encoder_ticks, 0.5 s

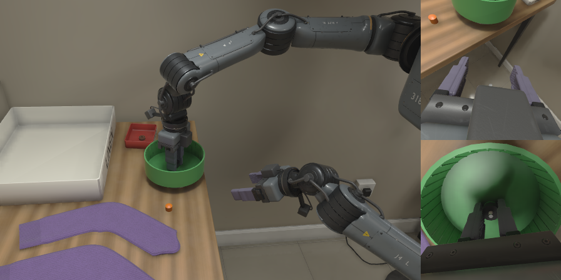R joints 91 16 -114 46 -74 17 -22, 645 -230 42, 0 0 -100, -58 -82 0, 25. L joints 13 12 -40 112 -31 -52 34, 472 -94 56, 55 -62 -57, -75 -67 0, 75. Torso joints 304. Base. Camera 716 547 649, -18 -81 -56, -98 18 5
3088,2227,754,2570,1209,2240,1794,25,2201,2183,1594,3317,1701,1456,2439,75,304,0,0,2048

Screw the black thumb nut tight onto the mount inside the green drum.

3059,2232,790,2562,1209,2202,2448,0,2196,2190,1583,3307,1726,1470,2423,74,314,0,0,2048
